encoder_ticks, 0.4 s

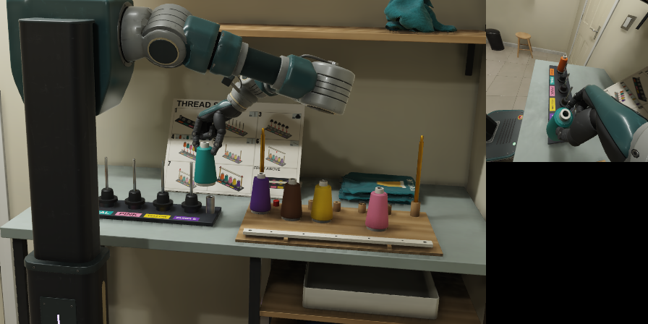R joints 31 70 -44 114 105 -63 -30, 378 -179 208, -31 15 -94, 44 90 0, 24, tips 15 19 124, 14 71 126, 6 45 62, -10 42 56, -22 42 51. Torso joints 833. Base. Camera -1196 -501 602, 96 14 -26, 15 -99 2
2398,2849,1551,3350,3247,1327,1710,24,15,19,124,14,71,126,6,45,62,-10,42,56,-22,42,51,833,0,0,2048

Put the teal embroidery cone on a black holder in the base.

2501,2706,1511,3425,3099,1291,1969,9,16,33,121,17,56,121,6,45,62,-11,42,56,-22,42,51,833,0,0,2048
